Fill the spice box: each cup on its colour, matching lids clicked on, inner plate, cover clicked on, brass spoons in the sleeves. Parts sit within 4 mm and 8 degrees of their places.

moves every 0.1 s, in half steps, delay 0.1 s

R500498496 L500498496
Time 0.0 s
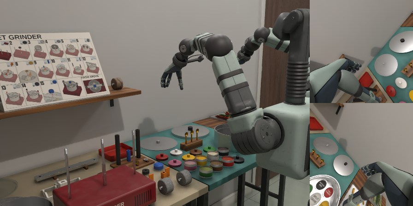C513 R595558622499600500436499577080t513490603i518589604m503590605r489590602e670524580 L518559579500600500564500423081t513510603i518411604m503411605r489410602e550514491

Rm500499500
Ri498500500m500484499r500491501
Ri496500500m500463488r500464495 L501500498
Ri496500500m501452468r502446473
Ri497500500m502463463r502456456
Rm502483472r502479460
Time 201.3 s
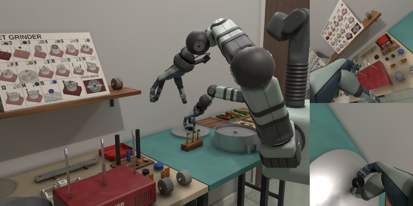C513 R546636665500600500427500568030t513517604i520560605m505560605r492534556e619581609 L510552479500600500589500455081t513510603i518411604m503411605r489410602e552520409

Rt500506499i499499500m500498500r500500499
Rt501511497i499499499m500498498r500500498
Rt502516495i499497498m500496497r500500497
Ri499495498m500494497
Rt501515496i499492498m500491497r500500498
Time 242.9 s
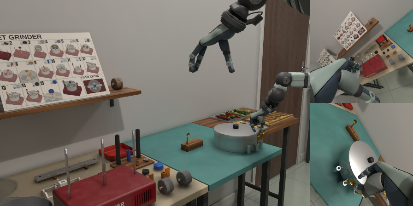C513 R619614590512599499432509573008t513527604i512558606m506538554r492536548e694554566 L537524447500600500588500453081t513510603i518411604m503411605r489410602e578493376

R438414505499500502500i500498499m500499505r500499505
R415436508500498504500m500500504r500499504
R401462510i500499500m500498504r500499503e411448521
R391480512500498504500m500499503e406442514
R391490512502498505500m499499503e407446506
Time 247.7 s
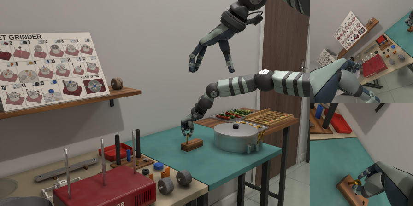C513 R536623600500600500428500569008t513524604i513554605m505537562r492534555e615552559 L537524446500600500588500453081t513510603i518411604m503411605r489410602e578493376

Rt500503500i501495500
Rt500503500i501495500
Rt500503500i500495500
Rt500503501i500495500
Rt500501500i500497499
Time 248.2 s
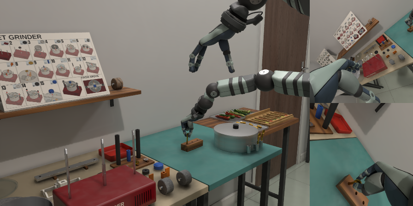C513 R536623600500600500428500569000t513529604i514547606m505537562r492534555e615552559 L537524446500600500588500453081t513510603i518411604m503411605r489410602e578493376

Rt500505498i501494497m500500499r500500499
Rt501507497i502493496m500500497r500500497
Rt501509497i501493497
Rt501510498i501492498m500500497
Ri501491498m500500497r500500498
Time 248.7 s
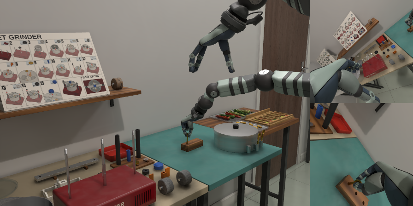C513 R536623600500600500428500569000t513530604i514545605m505537560r492534553e615552559 L537524446500600500588500453081t513510603i518411604m503411605r489410602e578493376

Rr500500498
hold
R503490499m500500497r500500498
R503482499
R501472498
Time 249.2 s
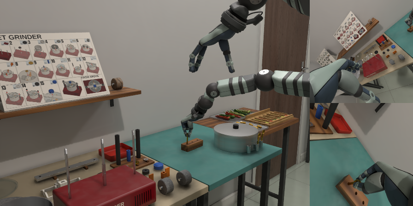C513 R536622600500600500428500569000t513530605i514545606m505537557r492534551e615551559 L537524446500600500588500453081t513510603i518411604m503411605r489410602e578493376

R503468497r500501499
R503464497
R503462499
R505454498
R511444496m500501499r499501499
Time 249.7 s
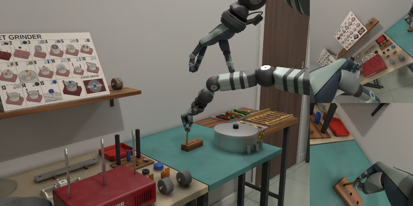C513 R536615600500600500428500569000t513530605i514545606m505537555r492535549e616547560 L537524446500600500588500453081t513510603i518411604m503411605r489410602e578493376

R530426492
R553416485
R583430481500502500500
R604452475500504500500e604476543
R614476472
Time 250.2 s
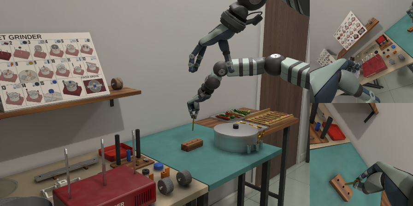C513 R546597597500600500428500569000t513530605i514545606m505538554r491536548e629535565 L537524446500600500588500453081t513510603i518411604m503411605r489410602e578493376

R612490472
R613500470498502499500
R613500468
R617500470498502499500
R615500469500502500500
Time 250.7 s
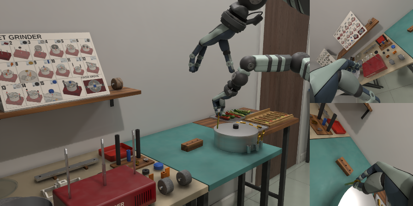C513 R575595591500600500430500571000t513530605i514545606m505538554r491536548e658536573 L537524446500600500588500453081t513510603i518411604m503411605r489410602e578493376

R615506469500504500500
R608516470
R590532475499502497500
R568542480
R541542488
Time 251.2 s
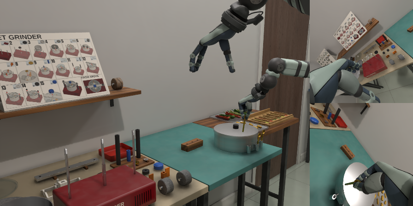C513 R603598584499600500432499573000t513530605i514545606m505538554r491536548e684547571 L537524446500600500588500453081t513510603i518411604m503411605r489410602e578493376

R518534495
R503518497
hold
hold
R502498496
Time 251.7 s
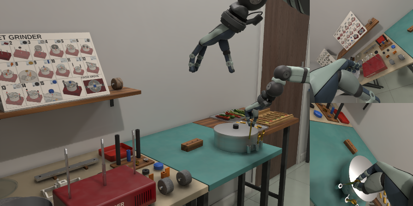C513 R608606583500600500432500573000t513530605i514545606m505538554r491536548e690552569 L537524447500600500588500453081t513510603i518411604m503411605r489410602e578493376

hold
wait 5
R499498497
hold
hold
hold
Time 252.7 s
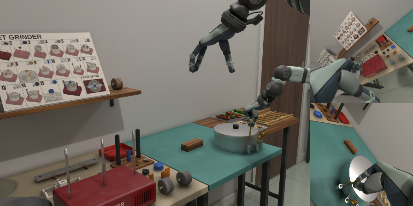C513 R608606582500600500432500573000t513530605i514545606m505538554r491536548e689551569 L537524446500600500588500453081t513510603i518411604m503411605r489410602e578493376

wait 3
R502516496
R501534494
R503536493
R502524495
R503514499
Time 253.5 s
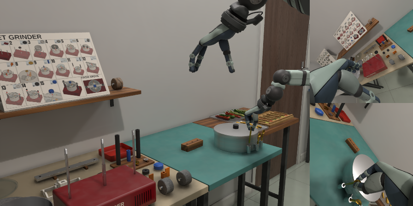C513 R608611582500600500432500573000t513530605i514545606m505538554r491536548e690552569 L537524446500600500588500453081t513510603i518411604m503411605r489410602e578493376

R501508503
R501506503
R499508502
R500508500
R501506498
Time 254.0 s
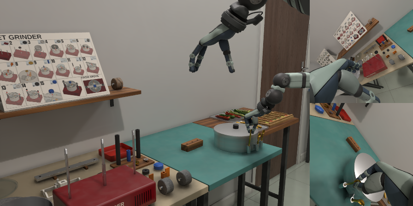C513 R608614583500600500432500573000t513530605i514545606m505538554r491536548e690553568 L537524446500600500588500453081t513510603i518411604m503411605r489410602e578493376

hold
hold
hold
R499504502495500498500
R496510505490500493500
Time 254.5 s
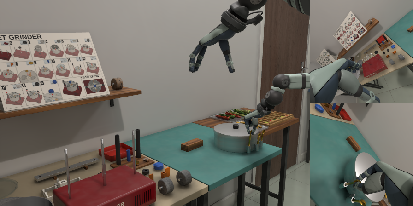C513 R608615583500600500432500573000t513530605i514545606m505538554r491536548e690553568 L537524446500600500588500453081t513510603i518411604m503411605r489410602e578493376

R495516506488500492500
R495520506490500493500
R498520504
R501516498498500499500
hold
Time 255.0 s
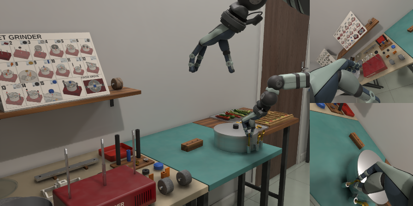C513 R607620584506599492432510573000t513530605i514545606m505538554r491536548e686551570 L537524447500600500588500453081t513510603i518411604m503411605r489410602e578493376

R501500498
hold
hold
Rt501507498i501493498
R502498496t500502499i500498499
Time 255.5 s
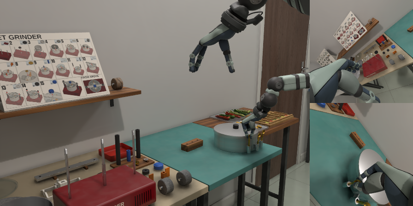C513 R607621584505599492432510573000t513530605i514545606m505538554r491536548e686551570 L537524446500600500588500453081t513510603i518411604m503411605r489410602e578493376

Rt500499500i500501500
hold
hold
Rt500500499i499503500
Rt500498499i499506500
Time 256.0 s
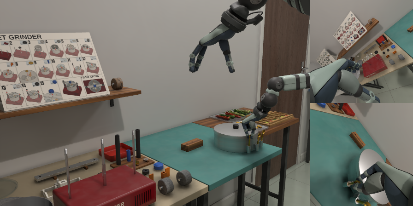C513 R607621584505600492432510573001t512527605i514545606m505538554r491536548e686551570 L537524446500600500588500453081t513510603i518411604m503411605r489410602e578493376

Rt501496499i499511499m500499502r500499502
Ri499511498m500499505r500499504
Rt500499500i499506498m500500505r501498505
Rt500502500i500503500r501499505
Rt500503500m500500502
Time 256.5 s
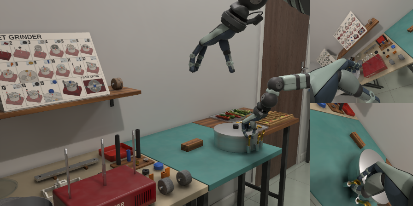C513 R607621584505599492432510573007t513524604i513551604m505537558r491534552e686551570 L537524446500600500588500453081t513510603i518411604m503411605r489410602e578493376

R501498498m500500502r500500502
R501496498i499502501
R501490498m500500502
R501474498i499502501
R501460498
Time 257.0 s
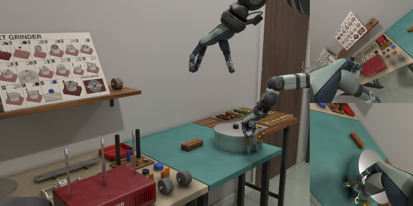C513 R607620584506599492432510573005t513527604i513552605m505537561r492534555e686551570 L537524446500600500588500453081t513510603i518411604m503411605r489410602e578493376

R502470496i500500501m500500501
Ri500499500
Ri500498499
hold
Re495492502
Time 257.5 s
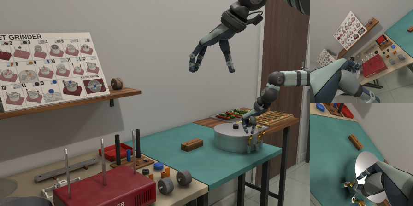C513 R607615584505600492432510573005t513527604i513552605m505537562r492534555e686550570 L537524446500600500588500453081t513510603i518411604m503411605r489410602e578493376

R500498496e496482500 Le498500504
Re496480498
Re496478498
Re496478500
Re494470499
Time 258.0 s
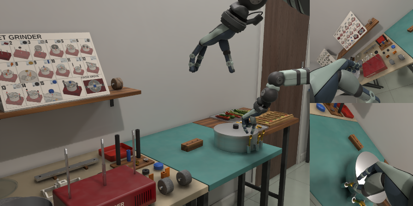C513 R607615584505600492432510573005t513527604i513551605m505537562r492534555e686547570 L537524446500600500588500453081t513510603i518411604m503411605r489410602e578493376

Re490456498
Re486448496
Re481436494
Re474430490
Re468428488
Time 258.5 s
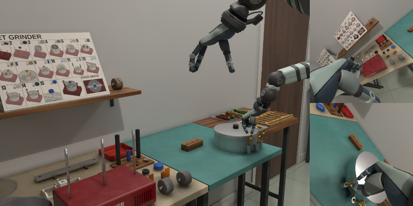C513 R607615584506600492432510573005t513527604i513551605m505537562r492534555e683536569 L537524447500600500588500453081t513510603i518411604m503411605r489410602e578493376

Re461428484
Re455430482
R503500499e452436480
Re446440478
Re443446476
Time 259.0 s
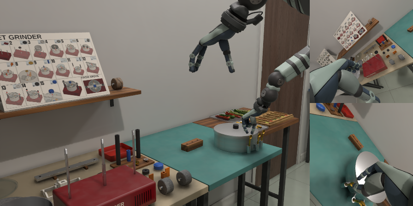C513 R607615584506600492432510573005t513527604i513551605m505537562r492534555e673517565 L537524446500600500588500453081t513510603i518411604m503411605r489410602e578493376

Re437450474
Re434456470
Re433462469
R503498497e429468468
Re426474469
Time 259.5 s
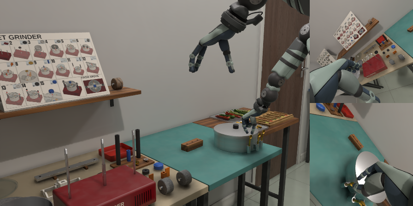C513 R607615584506600492432510573005t513527604i513551605m505537562r492534555e657505558 L537524446500600500588500453081t513510603i518411604m503411605r489410602e578493376

Re425482468
Re424490465
R503492499t500498500i500503500e430492461
R509460489t500494500i500507500e469470453
R517430477t500491500i500510500
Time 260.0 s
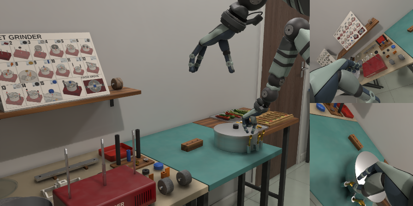C513 R607614584506600492432510572006t513526604i513552605m505537562r492534555e638500549 L537524446500600500588500453081t513510603i518411604m503411605r489410602e578493376

R526422468t500489500i500511500
R529436465t500491500i500509500
R523456473e518470455
R514474484498500499500e503482469
R505488494e497492483
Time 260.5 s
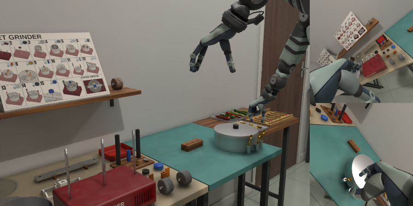C513 R613599576505600492432509572025t513514604i513565605m505537562r492534555e644488535 L537524446500600500588500453081t513510603i518411604m503411605r489410602e578493376

hold
hold
hold
hold
hold
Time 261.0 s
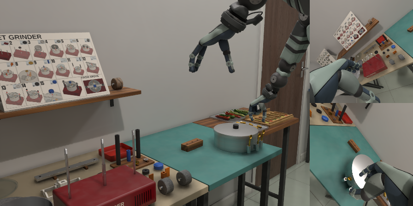C513 R613598576506599492432510572025t513513604i513566605m505537562r492534555e644487532 L537524446500600500588500453081t513510603i518411604m503411605r489410602e578493376

R503500499
hold
hold
hold
hold
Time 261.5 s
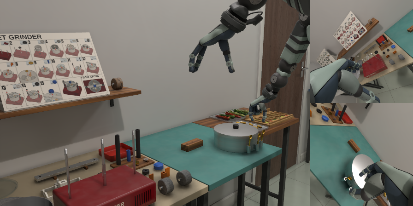C513 R613598576506599492432510572025t513513604i513566605m505537562r492534555e644487533 L537524446500600500588500453081t513510603i518411604m503411605r489410602e578493376

hold
hold
hold
hold
hold
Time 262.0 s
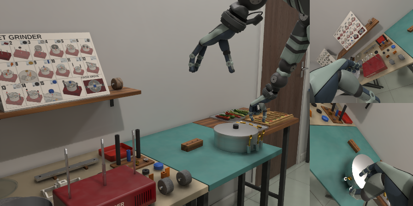C513 R613598576506599492432510572025t513513604i513566605m505537562r492534555e644487533 L537524446500600500588500453081t513510603i518411604m503411605r489410602e578493376

done
